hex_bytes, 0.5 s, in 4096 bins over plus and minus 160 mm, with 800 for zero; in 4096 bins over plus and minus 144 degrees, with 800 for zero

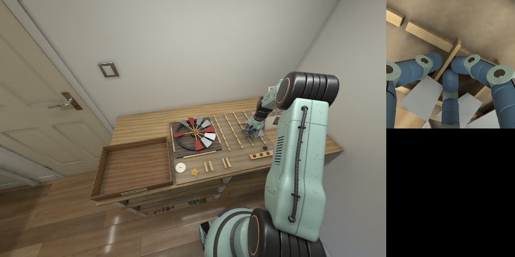R 385 690 532, 1 100 -1, -21 1 98, 10, tips 0 -19 146, 8 5 146, -9 5 147. Base. Head -12 50. Camera 1561, 0 77 64, 100 0 0

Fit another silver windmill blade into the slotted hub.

8037F4802800800800FEE80085C8007D07E98028427E6800800800800800800
